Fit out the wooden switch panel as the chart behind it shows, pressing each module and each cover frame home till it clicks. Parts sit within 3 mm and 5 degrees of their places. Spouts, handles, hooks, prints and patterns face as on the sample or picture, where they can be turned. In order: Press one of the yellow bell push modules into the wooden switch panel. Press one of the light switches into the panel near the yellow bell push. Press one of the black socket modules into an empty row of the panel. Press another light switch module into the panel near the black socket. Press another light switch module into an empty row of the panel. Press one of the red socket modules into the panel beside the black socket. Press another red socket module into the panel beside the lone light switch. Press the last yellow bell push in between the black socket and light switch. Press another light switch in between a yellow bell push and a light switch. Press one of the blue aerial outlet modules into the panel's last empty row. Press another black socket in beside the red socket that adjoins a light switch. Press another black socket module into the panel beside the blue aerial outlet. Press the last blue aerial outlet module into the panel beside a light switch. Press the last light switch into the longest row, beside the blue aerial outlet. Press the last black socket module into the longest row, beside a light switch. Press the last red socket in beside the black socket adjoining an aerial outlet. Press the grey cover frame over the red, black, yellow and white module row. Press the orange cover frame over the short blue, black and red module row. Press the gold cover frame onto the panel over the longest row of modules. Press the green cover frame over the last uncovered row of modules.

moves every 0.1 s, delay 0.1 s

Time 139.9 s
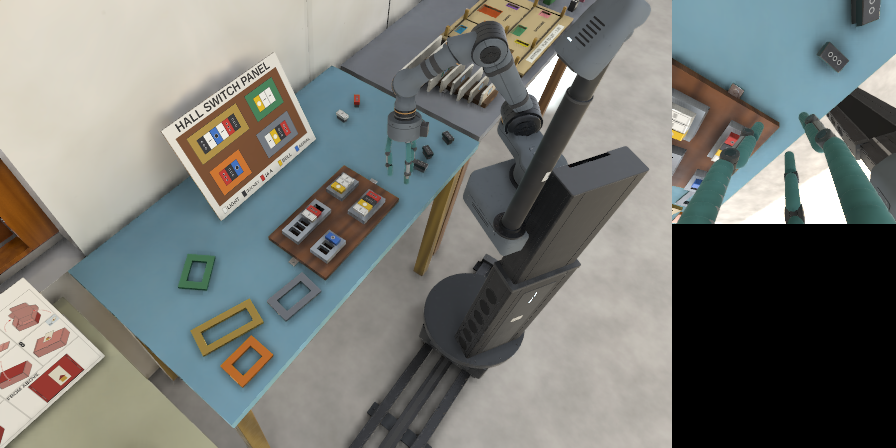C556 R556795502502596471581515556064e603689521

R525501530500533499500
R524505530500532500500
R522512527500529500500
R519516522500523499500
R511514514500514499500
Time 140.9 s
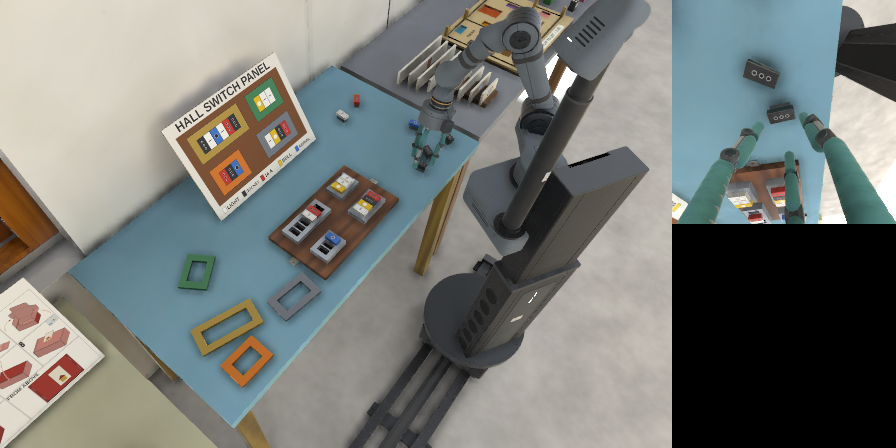C556 R571802520484596476599515492064e619686527

hold
hold
hold
R500502500
R500505499
R500509499
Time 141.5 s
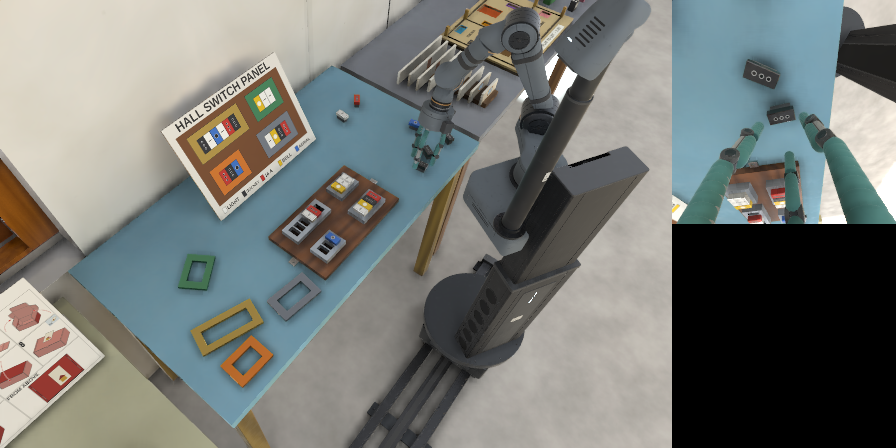C556 R571803520484596476599515492064e618687528

R500511500
R500510500
R500507500499500500476
R500504500
R500502500500500500500
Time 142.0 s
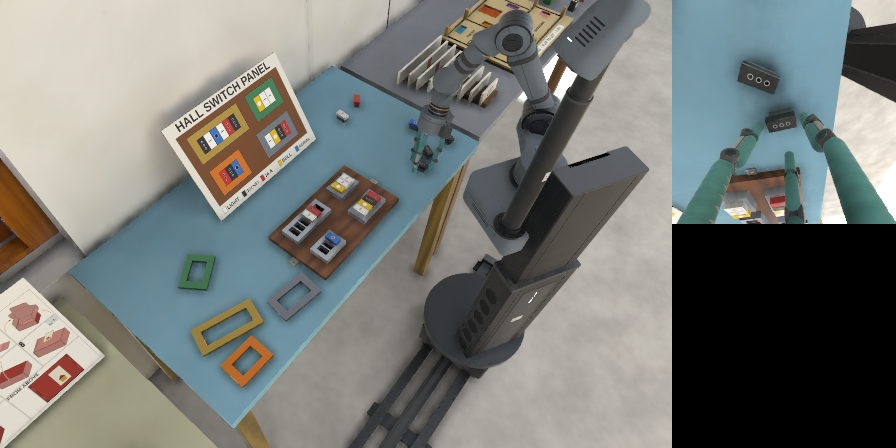C556 R571808520484596475599514492064e615689529

hold
hold
hold
hold
hold
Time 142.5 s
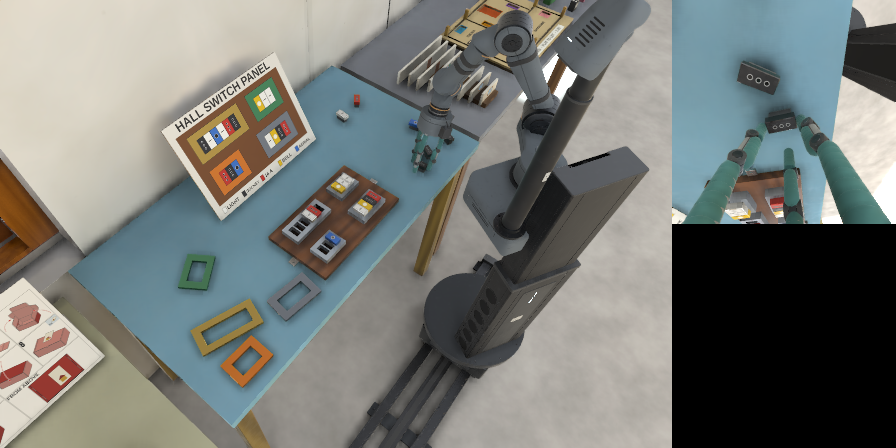C556 R571808520484596476599515492052e615689529

hold
R499493499
R495483497
R484470491
R471462484500501500500
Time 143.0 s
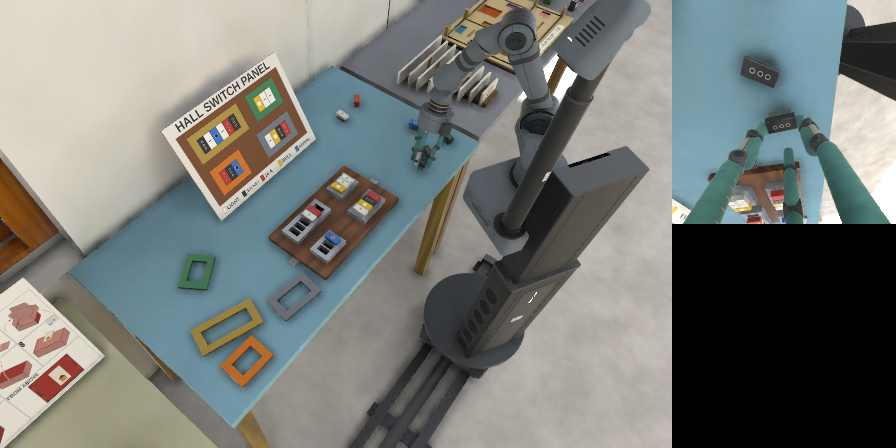C556 R569803519484596476599515492051e616688528

R459469477
R450479473500501499500
R447491471500502500500e465508487
R447497471e463512487
R449499470500501501500
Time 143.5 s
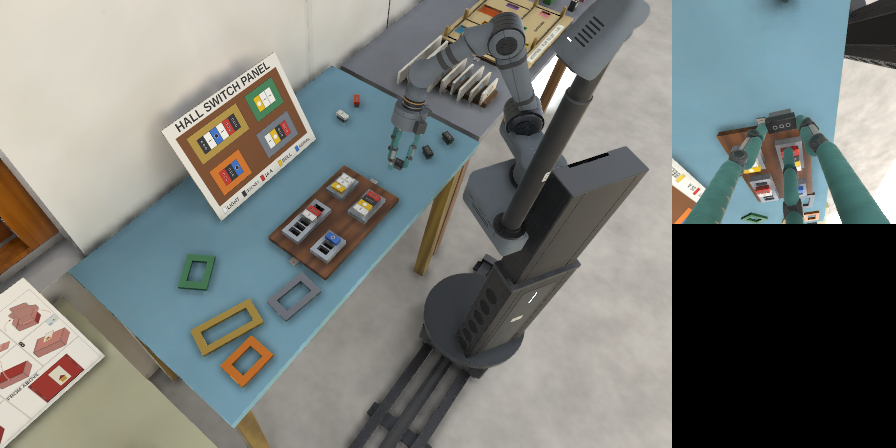C556 R545791505485596476599513489051e607686520

R448500471500502501500
R448501471500502501500
R448500471500502501500
R449500472
R450500472500501501500
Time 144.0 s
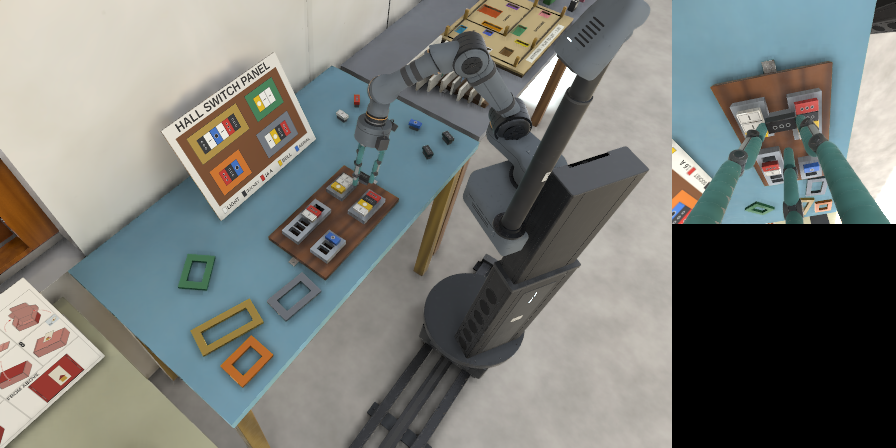C556 R517791489484596476598513487051e584693511

R449501471500502501500
R449503471
R452508473500502502500
R458511477
R470508484e478523487
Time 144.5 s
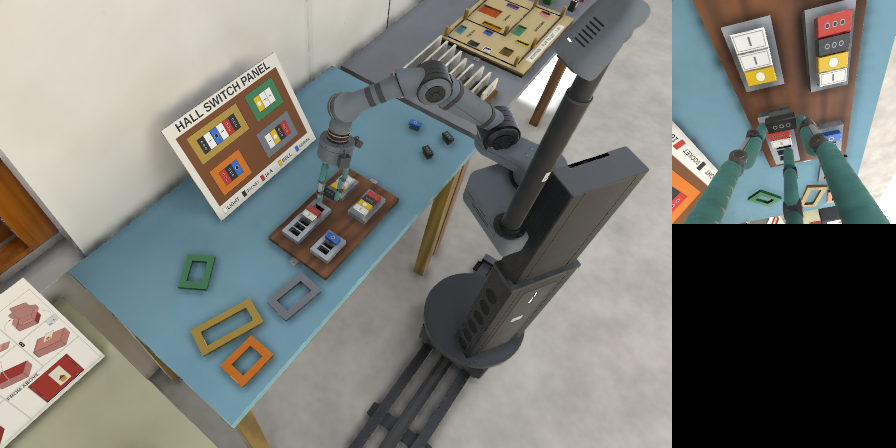C556 R488794473484596477598513484051e557708496

R484504492
R494502498
hold
R500501500
R500502500
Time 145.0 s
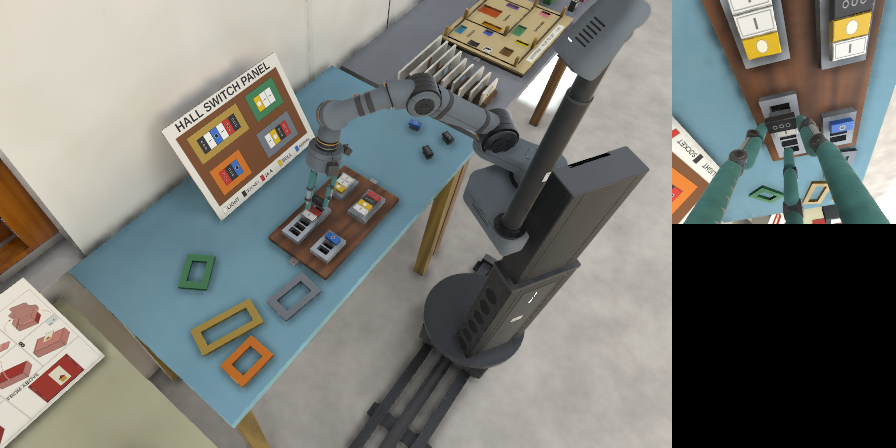C556 R484795471482596477598514484051e554712494

hold
hold
hold
R501504501
R501508502
R501508501
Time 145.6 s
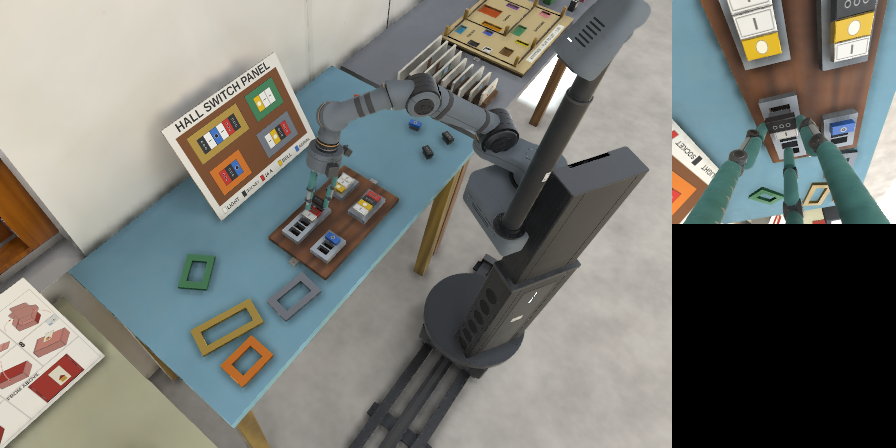C556 R484797471483596477598514484051e554712494

R500507500
R500506500
R500506500
R500504500
hold
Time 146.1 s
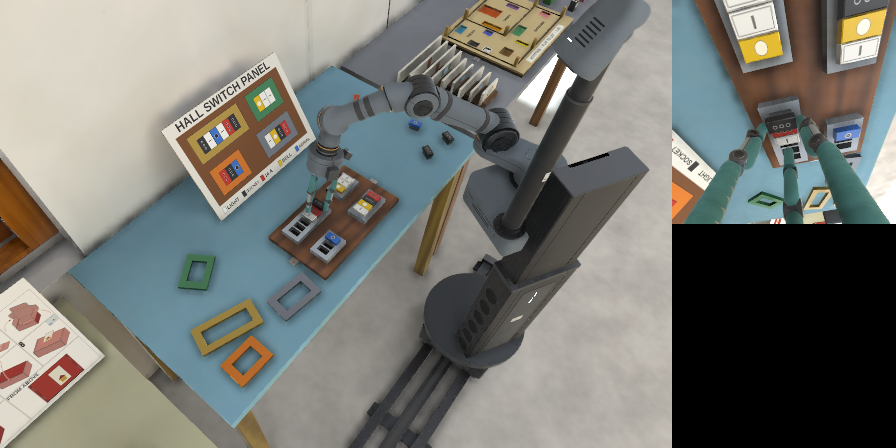C556 R484800471482596477598514484051e554714495

hold
R500506501
R500512500500500500500
R500516500
R500517500
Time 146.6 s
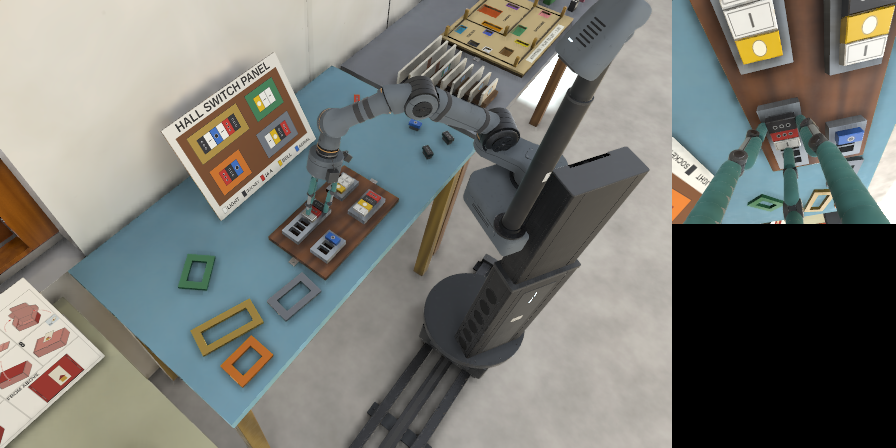C556 R484802471482595477598515484051e553715495

R500521499499500500500
R499521499
R499524499
hold
R500518500
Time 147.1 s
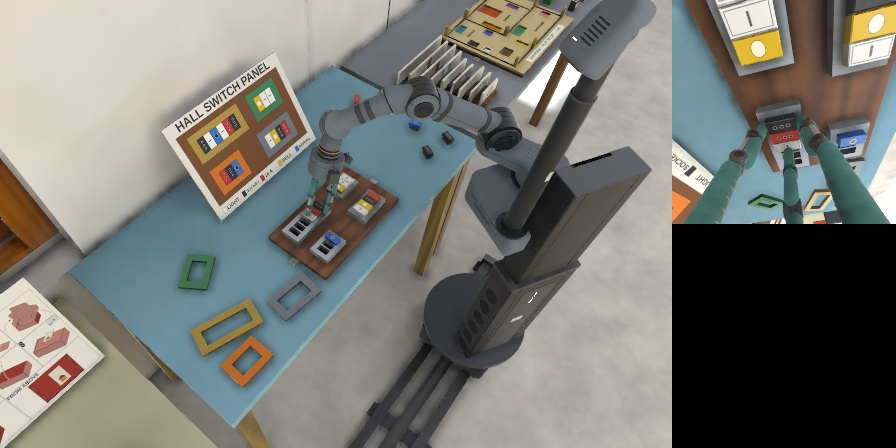C556 R484804471480595476597516483051e553716495

R500510500501499498507
R500504501
R501499501500499499510
hold
hold
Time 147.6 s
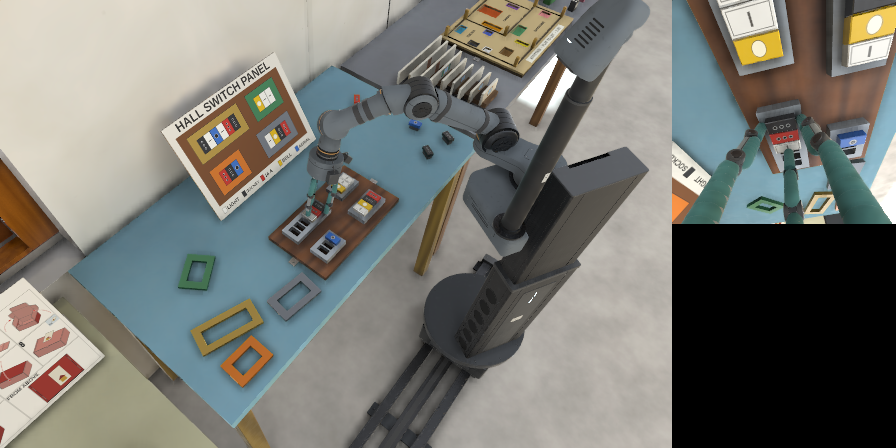C556 R484804471482596477598515484058e553715495

R499500500500500500500
R499500499
hold
hold
R502492502500500500503
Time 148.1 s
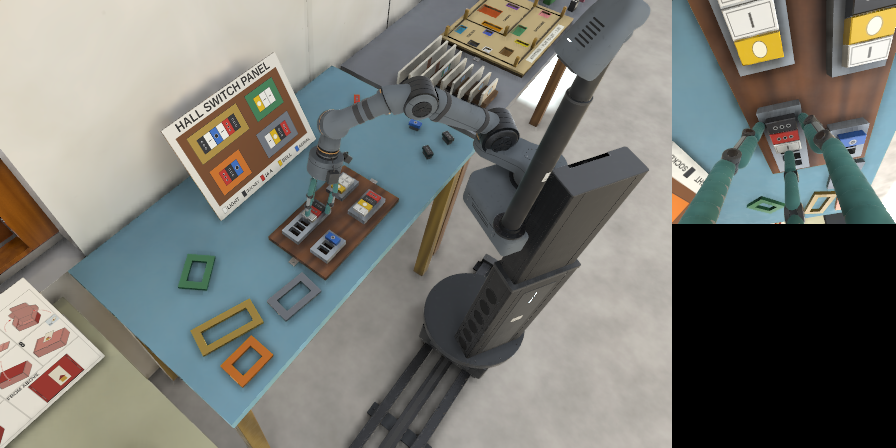C556 R484804471482596477598514484061e553715495

R506484504500501500500
R518479513500504500500
R531480522500505500500
R542488530500507500500e539474524
R548496534500508499500e541476525
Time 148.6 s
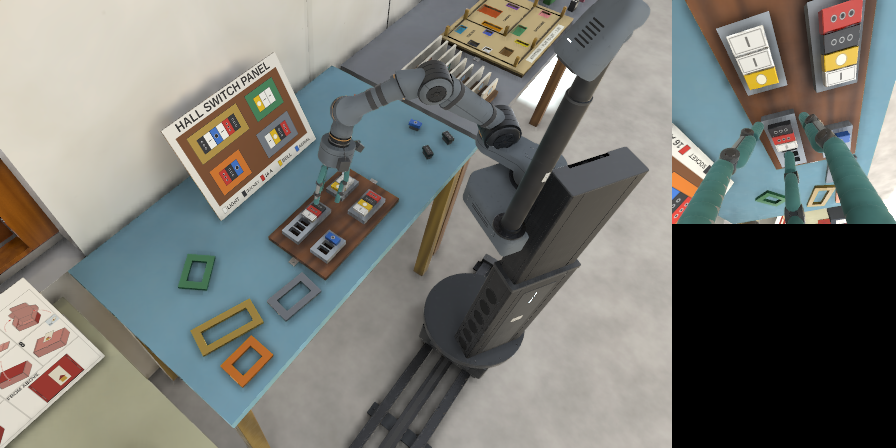C556 R494795478480595478596515478064e562706499

R549500535500508499500e540477523
R549500534500508499500e541479522
R550500534500508499500
R550500535500508499500
R549500535499508499500
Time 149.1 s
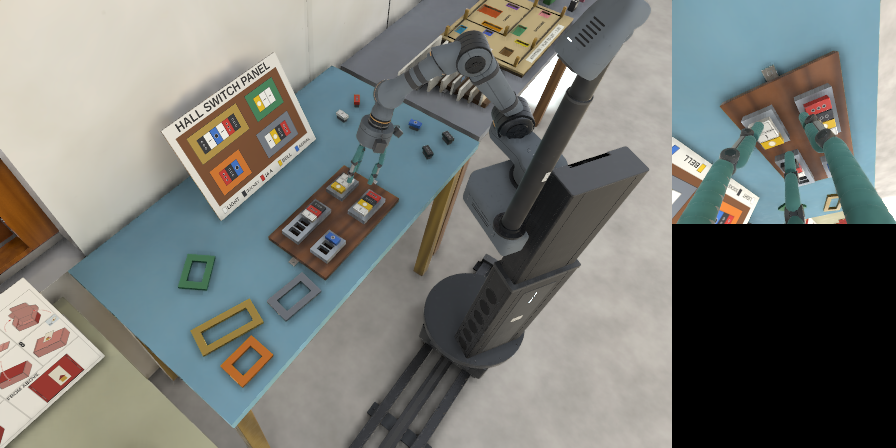C556 R521795497476595482591516463064e586693512

R549500535500508498500
R550500535500508498500
R549500534500508499500
R549500535500508499500
R549501535500508499500
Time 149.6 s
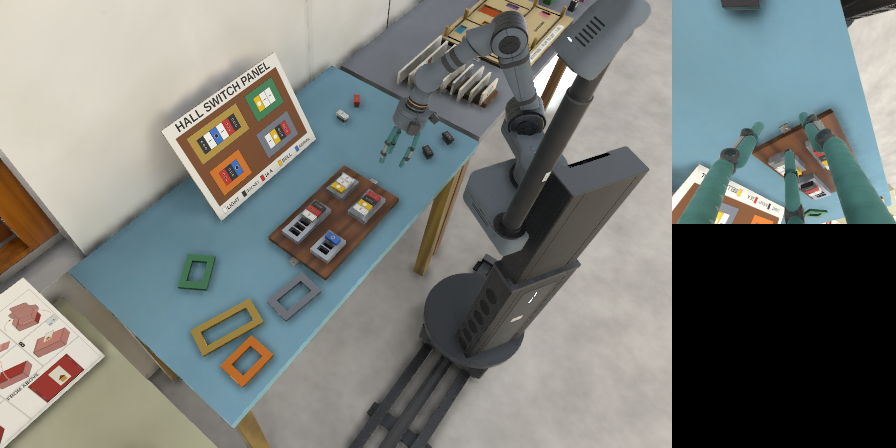C556 R548794517474595485584515448064e608685521

R549503535500508499500
R548506534500508499500
R542512530500508499500
R535517524500506499500e518505511
R521515515501503499500
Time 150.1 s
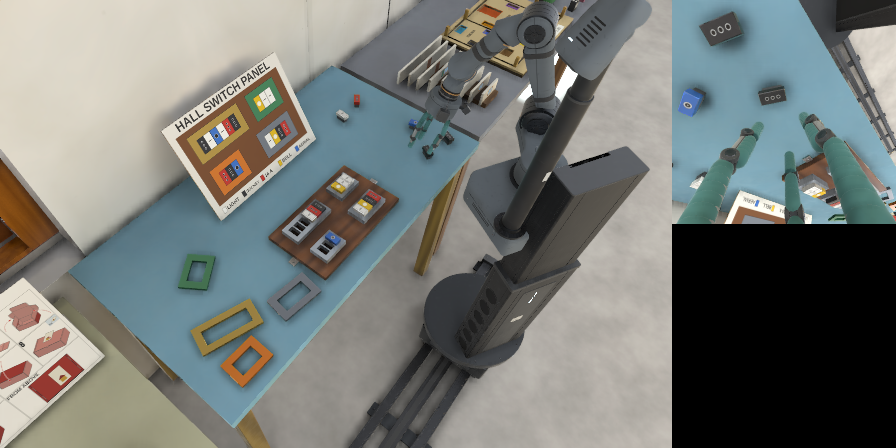C556 R573798535472595489576515436064e628683528

R510510507501502499500
R502506501
R499504500
hold
hold
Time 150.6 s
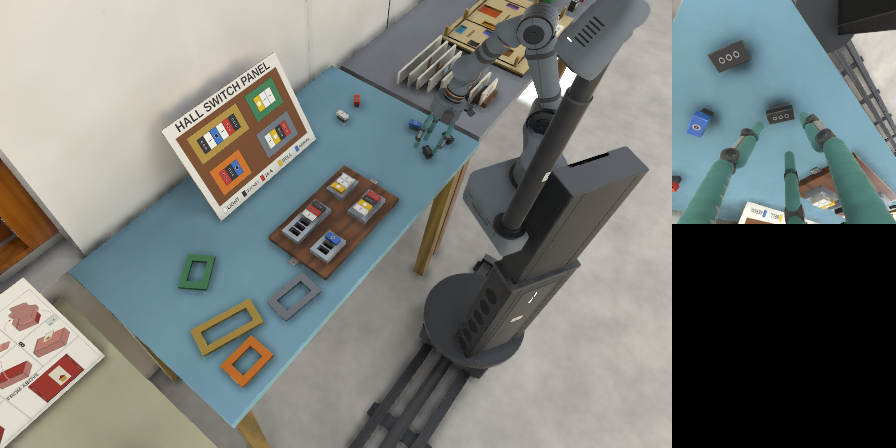C556 R577802538473596490574515435064e629685530

hold
hold
R500503500
R500505500500499500500
R500509500
R500511500
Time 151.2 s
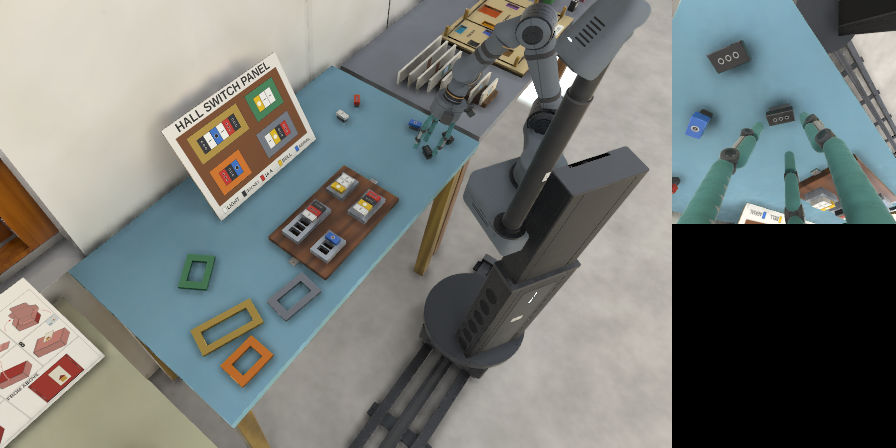C556 R577804538473596490575515435064e628685530

R500509500
R500506500500500500475
R500504500
hold
hold
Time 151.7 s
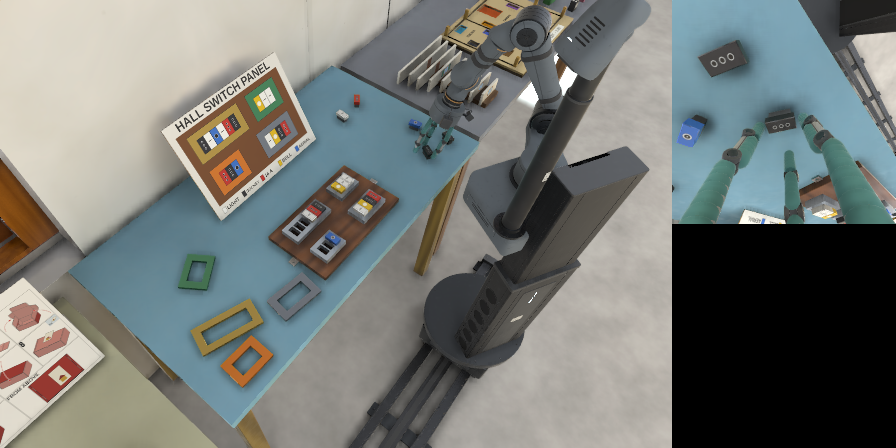C556 R577808538473596490575514435057e626688532

R500500500
hold
hold
R499492498
R495481494
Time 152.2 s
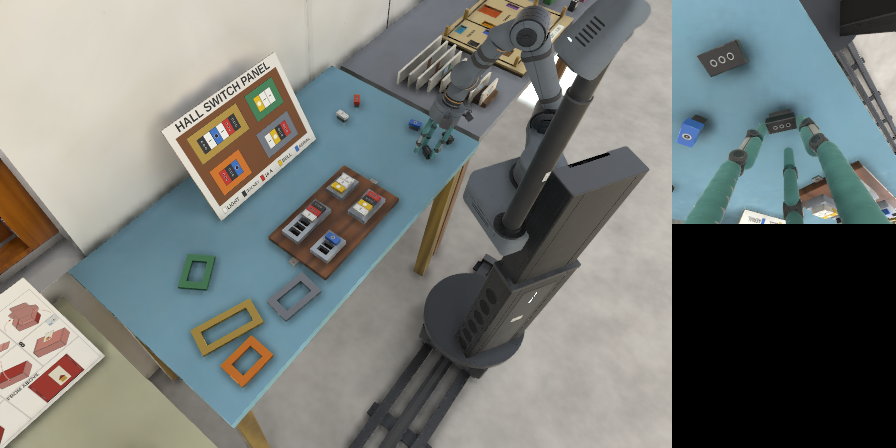C556 R577808538473596490575514435051e627687531

R484468483500497500500
R474461470500495500500
R465470460500494499500
R460483454499493499500
R458493451499492500500
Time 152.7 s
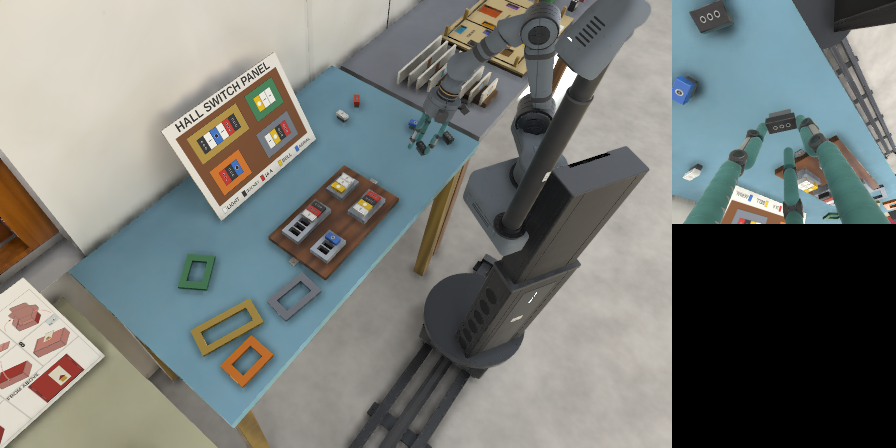C556 R567792526473596489579515440051e627681523

R459498452499492501500e468506486
R459499452499493501500e466508485
R459499451499493501500
R459500451500492501500
R458500452500492501500
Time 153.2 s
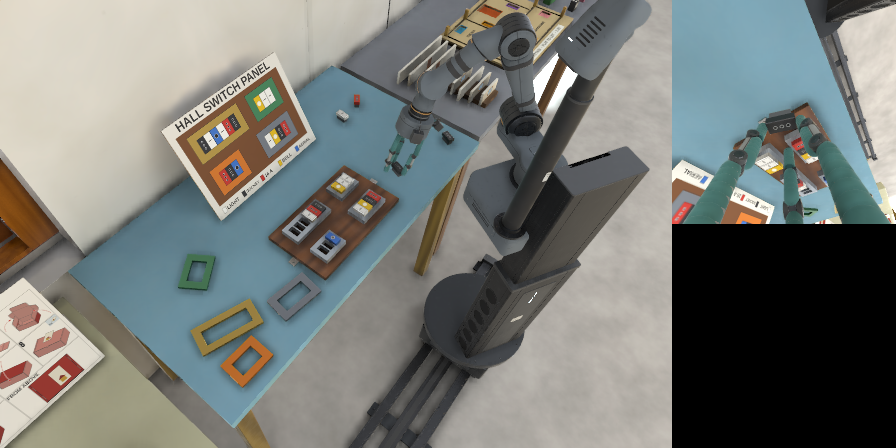C556 R545790500476596484586514451051e608683514

R459499453500493501500
R460499453499493501500
R459500452499493501500
R459500453500493501500
R459499453500493501500
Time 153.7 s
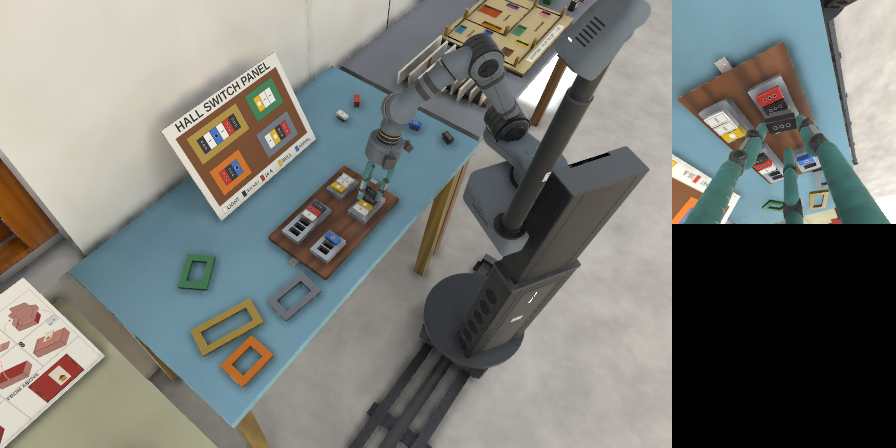C556 R522790473479596481592513464051e586689500

R460499453500493501500
R460500453500493501500e465524470
R460501454499493501500
R465504459499493501500
R471507467499495502500
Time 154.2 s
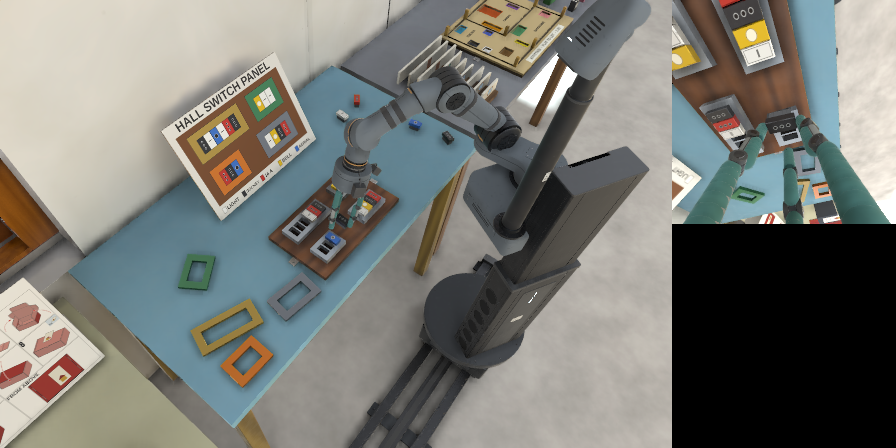C556 R501790447483596478597512477051e566701483

R482508480500497502500
R493507493
R498505500
R500503501
hold
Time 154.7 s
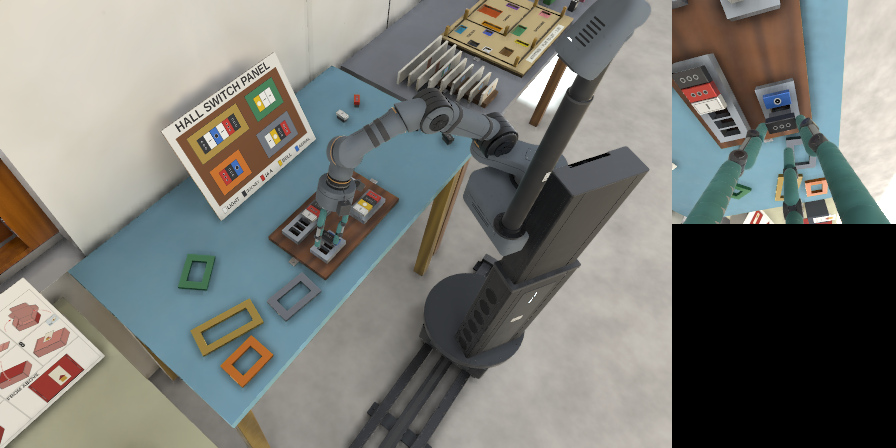C556 R492794437482596477598514483051e558708475

R500501500
hold
hold
hold
R501504500
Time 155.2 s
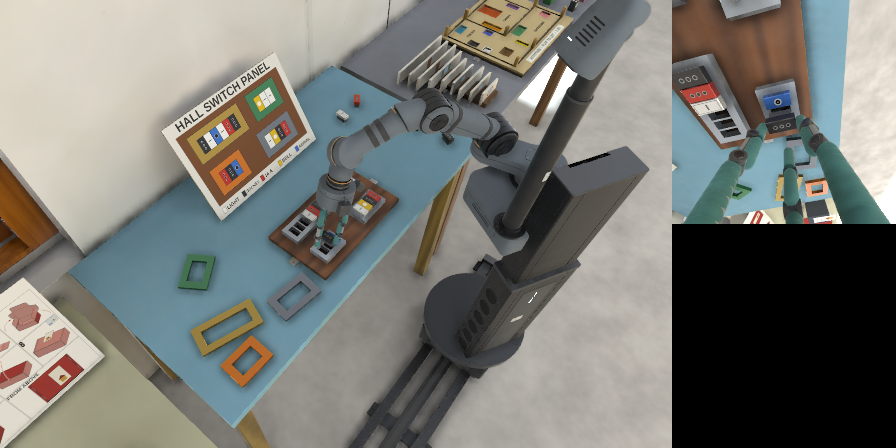C556 R492795437482596477598514483051e558708475

R502508500
R501509500
R500508500
R500507500
R500506500
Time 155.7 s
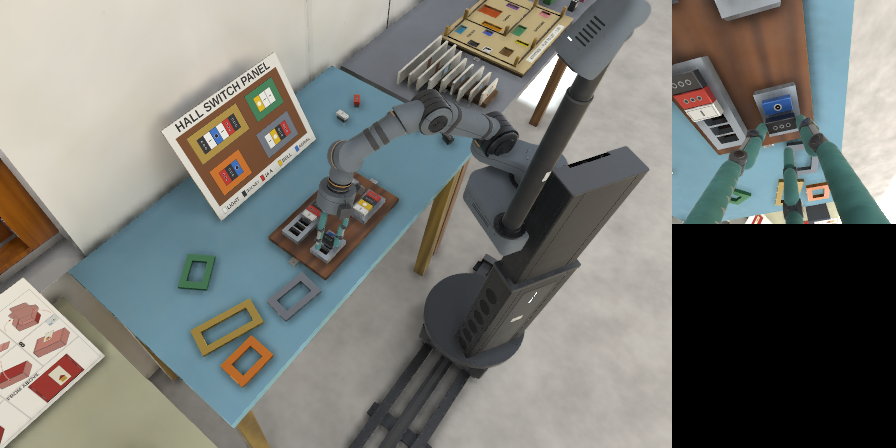C556 R492799437482596477598514483051e557710475

hold
hold
hold
R500506500
R500512500
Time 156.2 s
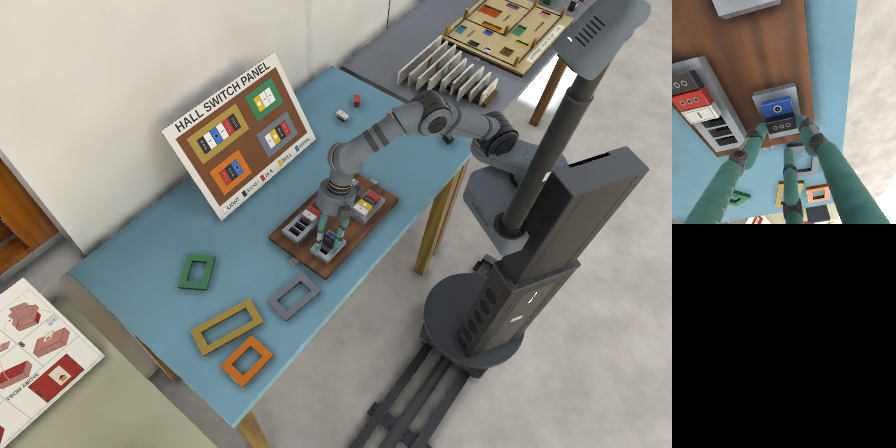C556 R492800437482596477598514483051e557710475

R500516500
R500518499500500500500
R500521499
R499524499
R499523499499500499500
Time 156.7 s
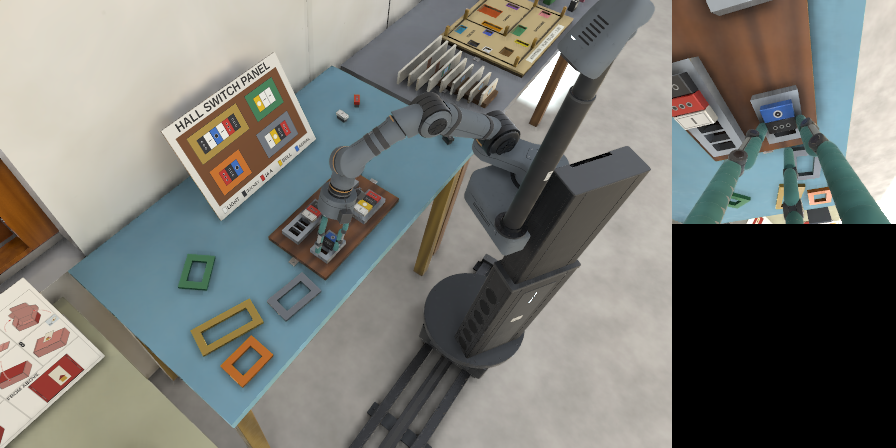C556 R492803437481595477597515482051e556712475

R499524499
R500517499500500498500
R500509500501500497506
R500503500
R501498500500500499510
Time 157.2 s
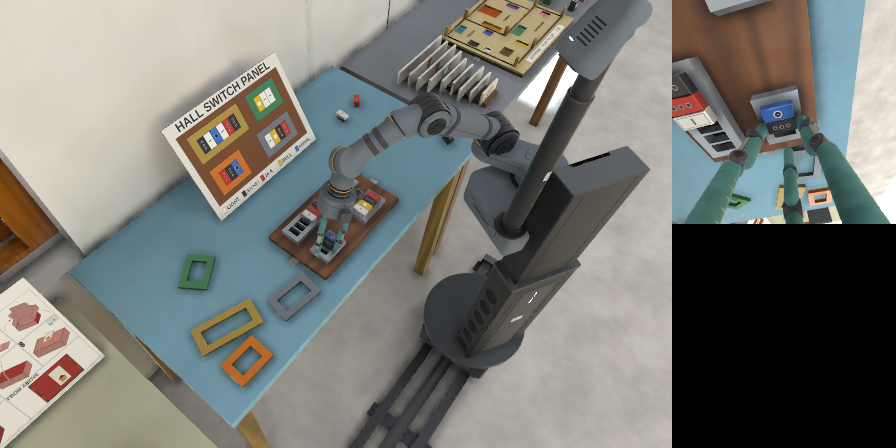C556 R492803437482596477597514482051e556712475

hold
R500499500500499500500
R500500500
hold
R500500500
